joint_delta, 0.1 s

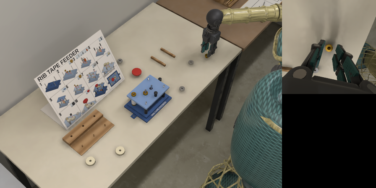R joints 152 94 29 130 -93 -93 -32, 491 -480 53, 0 -1 -100, -93 36 -1, 32. Torso joints 570. Base. Camera 154 985 1486, 28 -56 -78, -89 -46 0

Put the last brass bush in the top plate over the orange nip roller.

R498499498500498503501500 B500500500
